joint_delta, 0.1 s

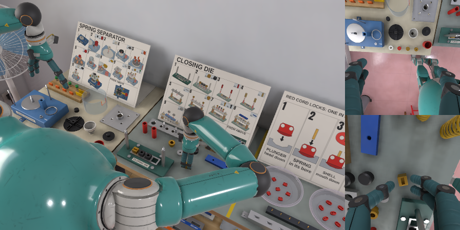R joints 69 56 -65 106 -104 85 52, 437 -186 845, 0 0 -100, -98 -20 0, 29, tips 0 -24 146, 12 22 147, -12 22 147. L joints 95 101 -56 126 -61 100 -38, 309 320 1128, 0 0 -100, 0 -100 0, 126, tips 0 75 145, 12 -74 147, -12 -74 147. Torso joints 476. Base. Camera -233 -458 1794, 63 33 -70, 49 -87 3

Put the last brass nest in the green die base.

R491492486491485483427498t500502500i500498500m500498500 B500500500
